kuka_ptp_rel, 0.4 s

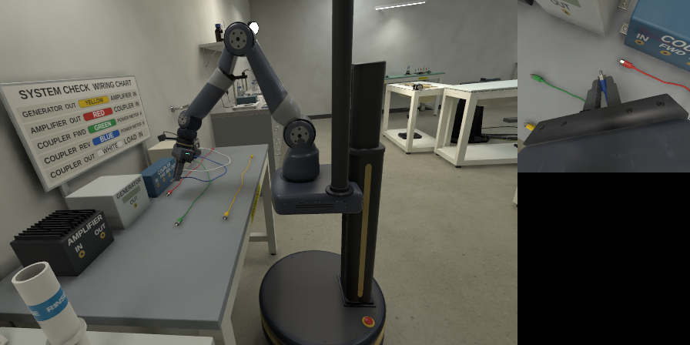R joints 0 33 99 32 32 -65, 541 65 86, 34 28 -90, 64 -77 0, 13. Torso joints 479. Base. Camera 80 922 444, 15 -91 -38, -99 -11 -10

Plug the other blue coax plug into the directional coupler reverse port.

PTP_REL {A1 4.94, A2 0.93, A3 0.72, A4 -10.80, A5 -8.19, A6 26.98}
GRIP(0.0)
